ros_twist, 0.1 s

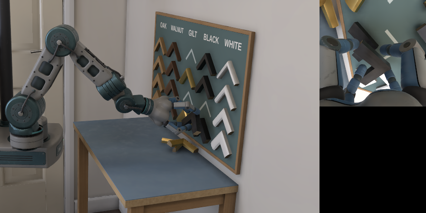R 650 -78 166, 91 28 -31, 42 -61 67, 84, tips 0 -50 157, 33 0 155, 0 53 158, -33 0 155. Base. Camera 406 -1628 641, 9 96 -27, 100 -7 5

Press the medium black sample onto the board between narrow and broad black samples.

twist: {linear: {x: 0.042, y: 0.083, z: 0.074}, angular: {x: 0.22, y: -0.67, z: -0.01}}
gripper: {position: 0.070}
thumb: {thumb_x: 0.000, thumb_y: 0.000, thumb_z: 0.000}
index: {index_x: 0.000, index_y: 0.000, index_z: 0.000}
middle: {middle_x: 0.000, middle_y: 0.000, middle_z: 0.000}
ring: {ring_x: 0.000, ring_y: 0.000, ring_z: 0.000}
cmd_vel: {linear: {x: 0.000, y: 0.000}, angular: {z: 0.00}}
